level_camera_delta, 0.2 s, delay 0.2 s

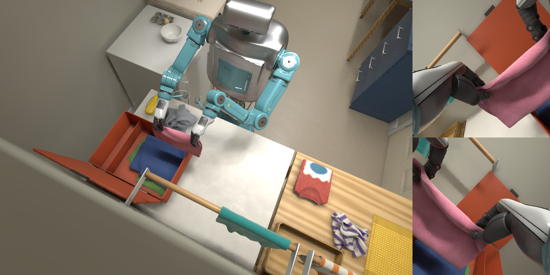R -197 965 482, -14 90 -41, -30 -44 -85, 5, tips 16 31 126, 22 50 125, 2 51 125. L -37 965 410, -20 90 -39, 41 44 80, 2, tips 16 -37 124, 20 -55 126, 5 -54 126. Base. Camera 1278, 1 91 41, 100 -2 0

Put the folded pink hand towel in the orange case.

R499500500500501500495t503538484i496478489m503490495 L501500499500500500498t503471487i499523489m500511494 B575442479
